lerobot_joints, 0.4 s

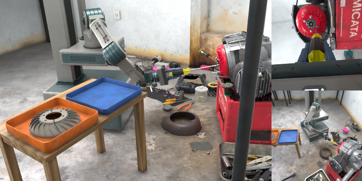R joints 57 103 35 115 -63 -84 44, 560 -14 334, 97 13 19, 18 8 -98, 31. Torso joints 98. Base. Camera 746 -1589 952, -25 87 -42, 97 25 -6
{"j1.pos": 57.0, "j2.pos": 103.4, "j3.pos": 35.3, "j4.pos": 115.0, "j5.pos": -63.0, "j6.pos": -84.4, "j7.pos": 44.4, "grip.pos": 28, "t1.pos": 97.9, "forward.pos": 0.0, "left.pos": 0.0, "turn_left.pos": 0.0}

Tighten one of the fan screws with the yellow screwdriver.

{"j1.pos": 47.5, "j2.pos": 97.4, "j3.pos": 29.1, "j4.pos": 114.8, "j5.pos": -56.2, "j6.pos": -94.2, "j7.pos": -6.6, "grip.pos": 19, "t1.pos": 98.0, "forward.pos": 0.0, "left.pos": 0.0, "turn_left.pos": 0.0}
